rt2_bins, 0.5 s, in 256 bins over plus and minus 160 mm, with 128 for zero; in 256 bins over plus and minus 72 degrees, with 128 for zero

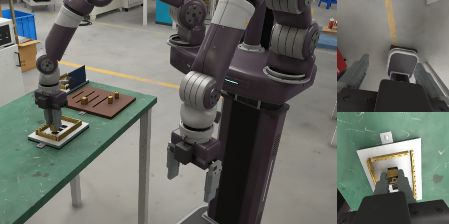R 468 -405 851, 0 0 -100, 34 -94 0, 21. L 484 204 967, 0 0 -100, 0 -100 0, 94. Base. Camera 980 567 1459, -66 -59 -46, -68 73 5

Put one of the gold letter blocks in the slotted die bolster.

0 128 128 124 128 128 128 255 128 128 128 128 128 128 0 128 128 128
